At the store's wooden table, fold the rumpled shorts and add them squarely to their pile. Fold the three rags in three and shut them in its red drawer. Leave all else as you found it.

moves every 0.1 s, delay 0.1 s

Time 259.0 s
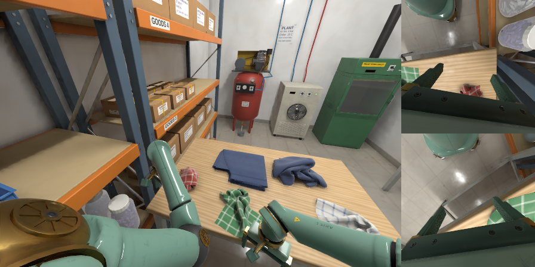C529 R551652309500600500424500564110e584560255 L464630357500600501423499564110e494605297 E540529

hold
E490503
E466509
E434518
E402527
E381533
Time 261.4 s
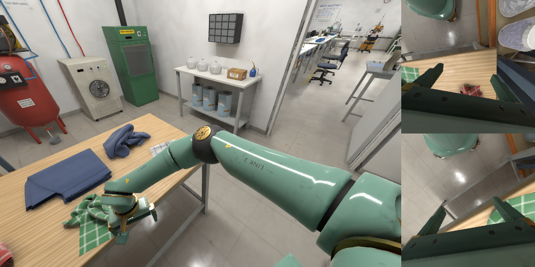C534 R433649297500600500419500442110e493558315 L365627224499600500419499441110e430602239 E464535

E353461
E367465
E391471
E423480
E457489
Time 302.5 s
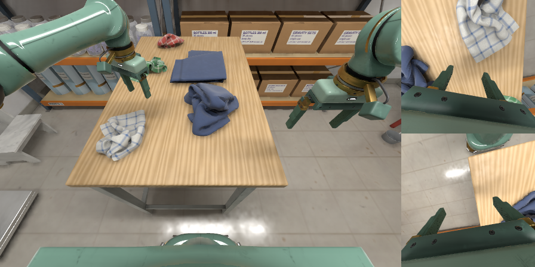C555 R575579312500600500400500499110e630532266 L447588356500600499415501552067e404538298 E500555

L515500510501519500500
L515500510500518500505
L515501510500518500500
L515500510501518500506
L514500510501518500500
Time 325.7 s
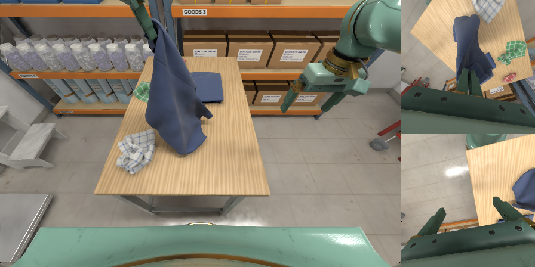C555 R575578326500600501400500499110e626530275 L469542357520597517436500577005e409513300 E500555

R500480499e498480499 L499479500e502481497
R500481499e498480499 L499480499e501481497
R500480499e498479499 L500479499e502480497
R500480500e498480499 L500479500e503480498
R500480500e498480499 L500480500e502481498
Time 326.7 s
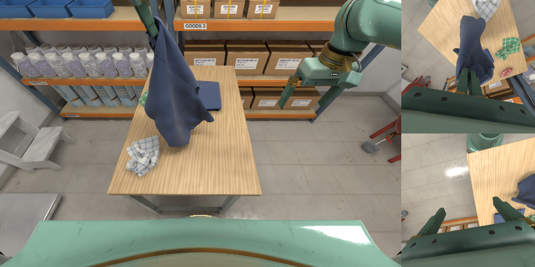C555 R575578332500600500400500499110e624529279 L469543362520597517436500577005e412514303 E500555

R500488499e499484500 L500487499e500486499
R500493499e499491500 L500492499e500493500
Le500497500
hold
hold
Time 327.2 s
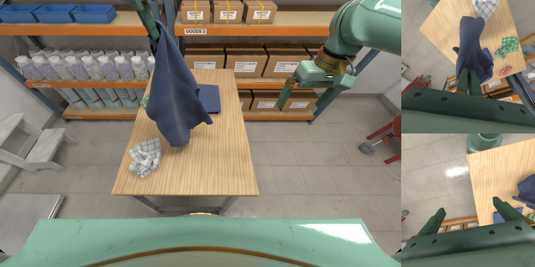C555 R575581333500600500400500498110e624530280 L469545363520597517436500577005e412515304 E500555

R500498499500500500500
hold
hold
hold
hold
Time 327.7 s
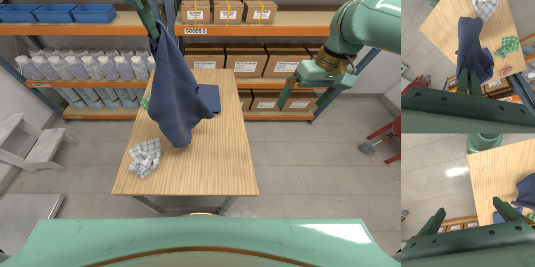C555 R575580333500600500400500499110e624530279 L469545363520597517436500577005e412515304 E500555

hold
hold
L500499499500498499500
L502498498500492499500
L504498496500486500500
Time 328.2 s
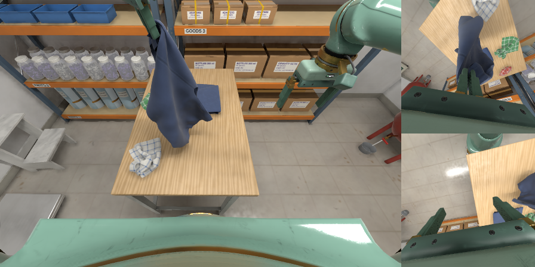C555 R575580333500600500400500498110e624530279 L469545363520597517434500575005e412514303 E500555

L505498495500484500500
L505498495500483500500
L504497496500483500500
L504498496500483500500
L505498495500483500500
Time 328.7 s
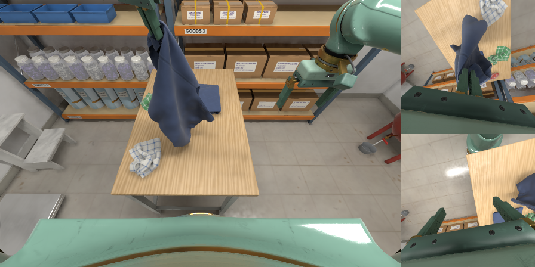C555 R575580333500600500400500498110e624530279 L472544361513597522414500551005e413510302 E500555

L505498495500483500500
L505498495500483500500
L505498495500483500500
L504497495500483500500
L504498495500483500500
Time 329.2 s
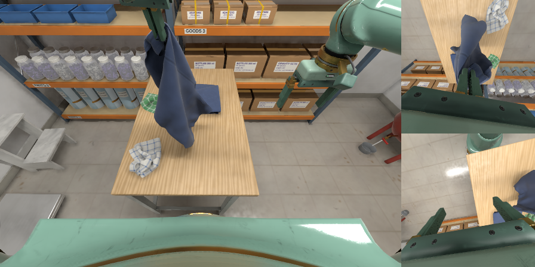C555 R575580333500600500400500498110e624530279 L474544359506597525403500524005e415505301 E500555

L504498495501483500500
L505498495501483500500
L505497494500483500500
L504498494500483500500
L505498495500483500500
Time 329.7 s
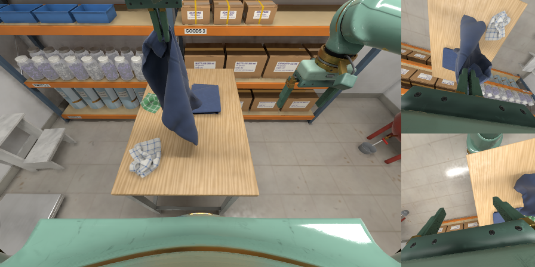C555 R575580333500600500400500498110e624530279 L477544356497597526401500488005e421499300 E500555

L505498495500483500500
L504498495501483500500
L504498495501484500500
L503498496500490500500
hold
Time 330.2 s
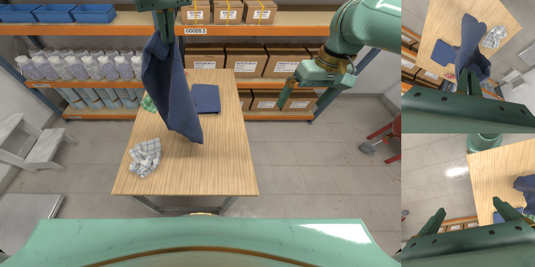C555 R575580333500600500400500498110e624530279 L479544354490596524408500460005e426494299 E500555

hold
hold
hold
hold
hold
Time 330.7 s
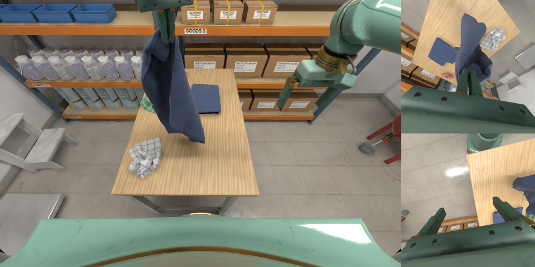C555 R575580333500600500400500498110e624530279 L479544354489597523409500458005e427494298 E500555

hold
hold
hold
hold
hold
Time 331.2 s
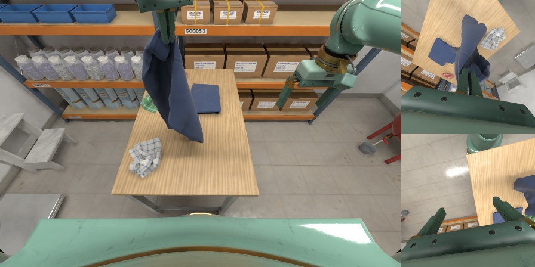C555 R575580333500600500400500499110e624530279 L479544354489597523409500458005e427494298 E500555

hold
hold
hold
hold
hold
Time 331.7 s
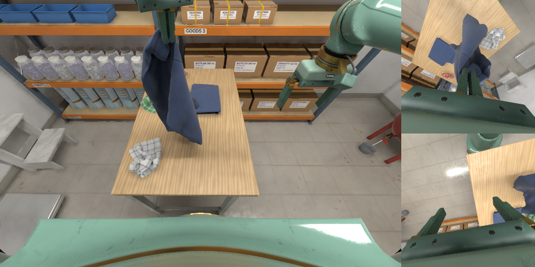C555 R575580333500600500400500499110e624530279 L479544354489597523409500458005e427494298 E500555

hold
hold
hold
hold
hold
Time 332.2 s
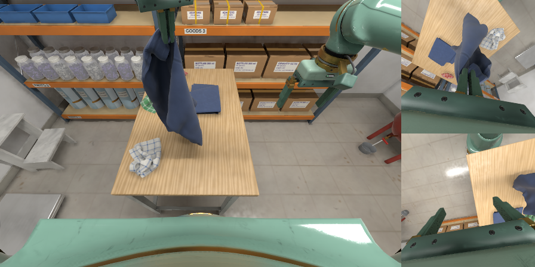C555 R575580333500600500400500498110e624530279 L479544354489597523409500458005e427494298 E500555

hold
hold
hold
hold
hold
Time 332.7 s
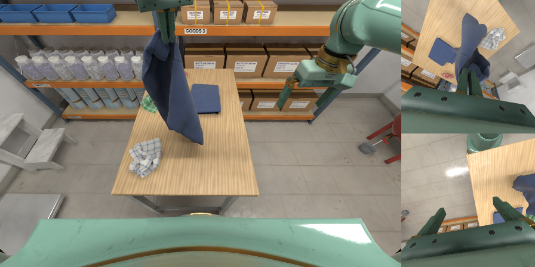C555 R575580333500600500400500498110e624530279 L479544354489597523409500458005e427494298 E500555

hold
hold
hold
hold
hold
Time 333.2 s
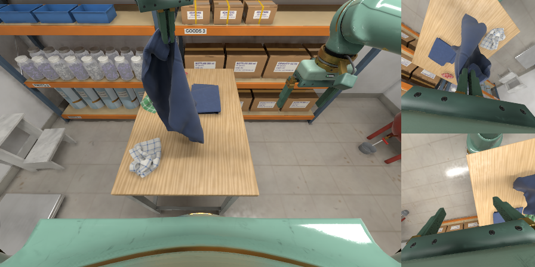C555 R575580333500600500400500498110e624530279 L479544354489597523409500458005e427494298 E500555

hold
hold
hold
hold
hold
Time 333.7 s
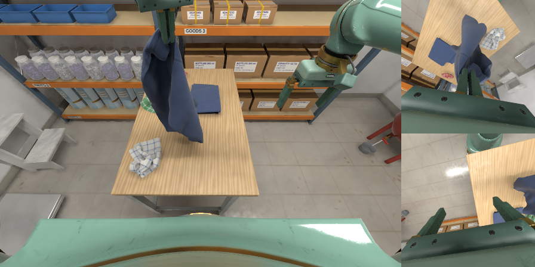C555 R575580333500600500400500498110e624530279 L479544354489597523409500458005e427494298 E500555

hold
hold
hold
hold
hold
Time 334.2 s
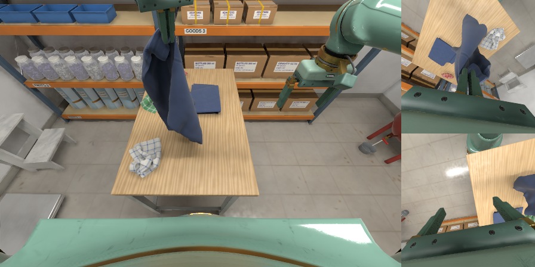C555 R575580333500600500400500498110e624530279 L479544354489597523409500458005e427494298 E500555

hold
hold
hold
hold
hold
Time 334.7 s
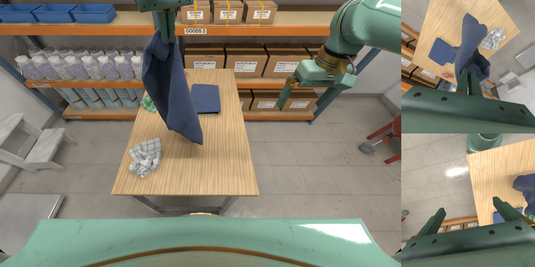C555 R575580333500600500400500498110e624530279 L479544354489597523409500458005e427494298 E500555

hold
hold
hold
hold
hold
hold
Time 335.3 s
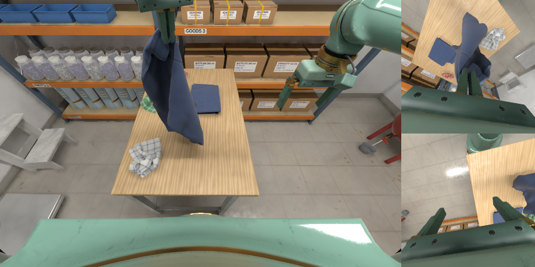C555 R575580333500600500400500498110e624530279 L479544354489597523409500458005e427494298 E500555

hold
hold
hold
hold
hold
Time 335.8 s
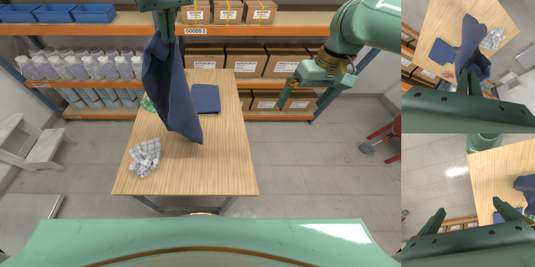C555 R575580333500600500400500498110e624530279 L479544354489597523409500458005e427494298 E500555

hold
hold
hold
hold
hold
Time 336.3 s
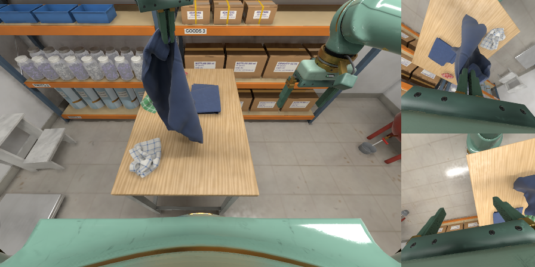C555 R575580333500600500400500498110e624530279 L479544354489597523409500458005e427494298 E500555

hold
hold
hold
hold
hold
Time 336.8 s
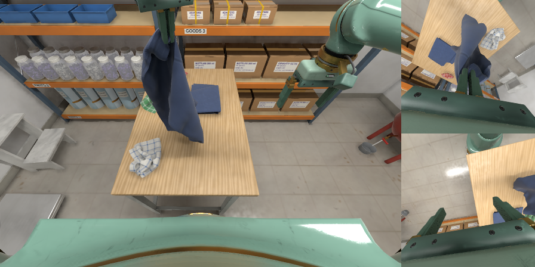C555 R575580333500600500400500498110e624530279 L479544354489597523409500458005e427494298 E500555

hold
hold
hold
hold
hold
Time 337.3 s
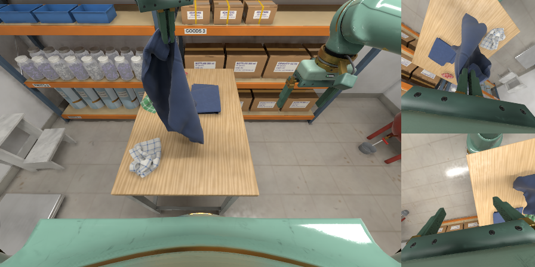C555 R575580333500600500400500498110e624530279 L479544354489597523409500458005e427494298 E500555

hold
hold
hold
hold
hold
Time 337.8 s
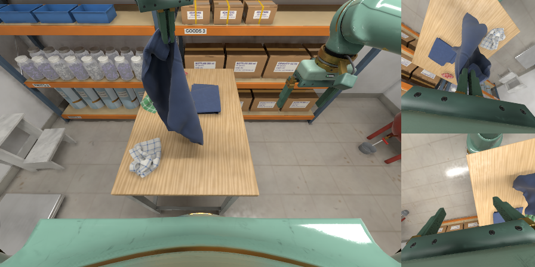C555 R575580333500600500400500498110e624530279 L479544354489597523409500458005e427494298 E500555

hold
hold
L496507511502500501500
L493516522504500501500
L492520527504499501500
L491520528504499502500
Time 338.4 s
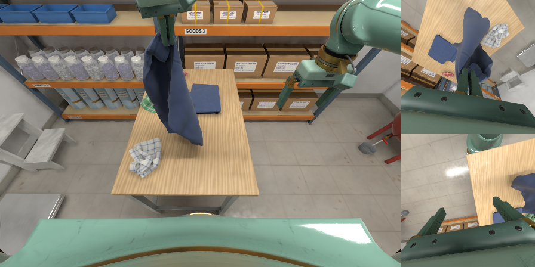C555 R575580333500600500400500498110e624530279 L477548360488596526409500458005e427497301 E500555

L492520527504500502500
L493520523504500501500
L499525509501500499500
L505531494496500498500
L508533487494500497500
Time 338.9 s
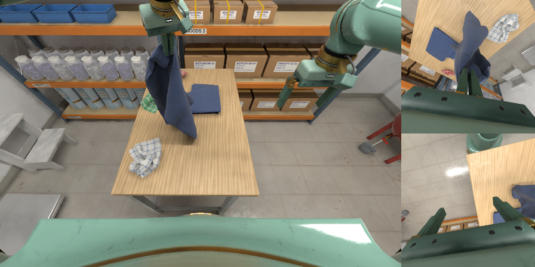C555 R575580333500600500400500498110e624530279 L475562370487595528409500458005e429507305 E500555

L509533486494500497500
L508533486493500497500
L509532484493499497500
L514527478495499497500
L519522472496500498500
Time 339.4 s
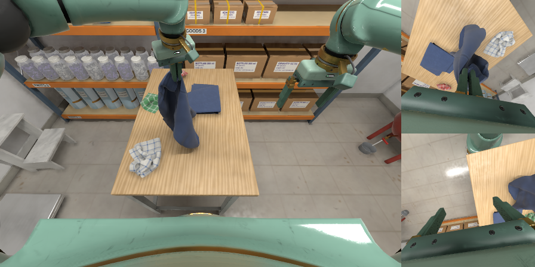C555 R575580333500600500400500498110e624530279 L480580362492598516409500458005e429516308 E500555

L521519468497500498500
L521519468497500498500
L521519468496500498500
L521520469496500498500
L520520469496499498500
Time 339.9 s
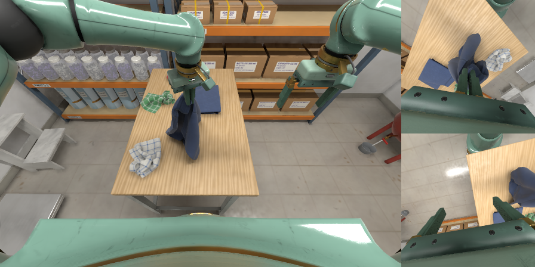C555 R575580333500600500400500499110e624530279 L493593344496600509409500458005e431520310 E500555

L521519468496499498500
L521519468497500498500
L521519469497500499500
L521520469497500499500
L520518471497500498500
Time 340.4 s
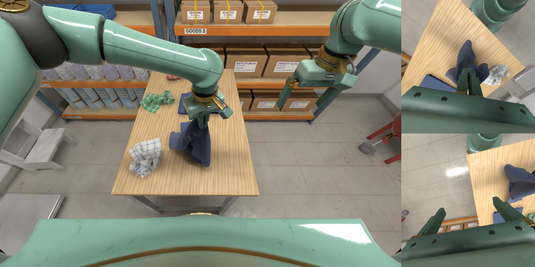C555 R575580333500600500400500498110e624530279 L504605327499600502409500458005e439524311 E500555

L512510482
L503503493
hold
hold
L500498500
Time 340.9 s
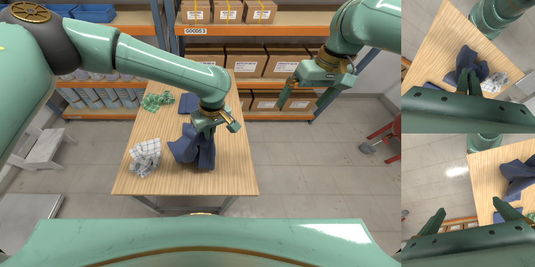C555 R575580333500600500400500498110e624530279 L507608322500600501409500458005e441526311 E500555

hold
hold
L500499501
hold
hold
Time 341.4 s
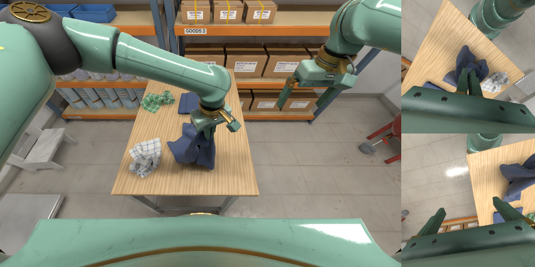C555 R575580333500600500400500498110e624530279 L507608322500600501409500458005e441526311 E500555

hold
hold
hold
hold
hold
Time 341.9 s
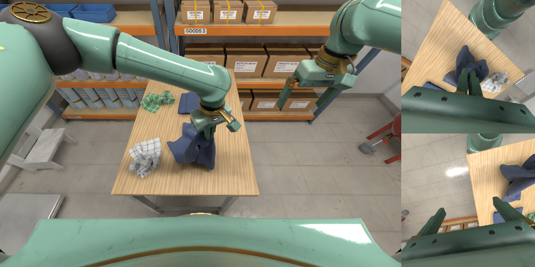C555 R575580333500600500400500499110e624530279 L507608322500600501409500458005e441526311 E500555

hold
hold
hold
hold
hold
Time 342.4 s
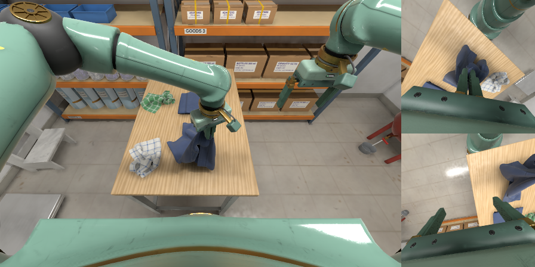C555 R575580333500600500400500498110e624530279 L507608322500600501409500458005e441526311 E500555

hold
hold
hold
hold
hold
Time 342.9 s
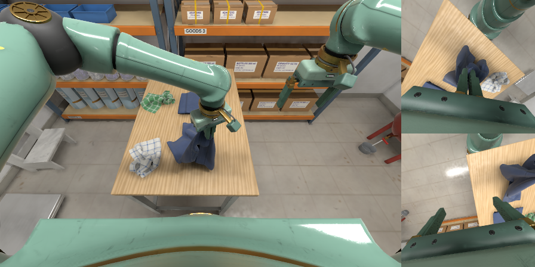C555 R575580333500600500400500498110e624530279 L507608322500600501409500458005e441526311 E500555

hold
hold
hold
hold
hold
hold
